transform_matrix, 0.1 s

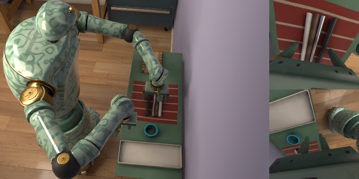R 450 -215 106, 0 8 -100, -100 0 0, 33. L 577 3 24, -1 1 -100, -100 1 1, 102. Base. Camera 555 -717 1133, -7 57 -82, 99 12 0
right matrix: 0.002 -1.000 -0.003 0.450 -0.997 -0.002 0.083 -0.215 -0.083 0.003 -0.997 0.106; gripper: 0.033
left matrix: -0.008 -1.000 -0.009 0.577 -1.000 0.008 0.006 0.003 -0.006 0.009 -1.000 0.024; gripper: 0.102
base: 0.000 0.000 0.000

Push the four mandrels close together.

right matrix: 0.004 -1.000 -0.003 0.450 -0.997 -0.004 0.083 -0.215 -0.083 0.002 -0.997 0.106
left matrix: -0.008 -1.000 -0.006 0.577 -1.000 0.008 0.006 0.003 -0.006 0.006 -1.000 0.020; gripper: 0.080
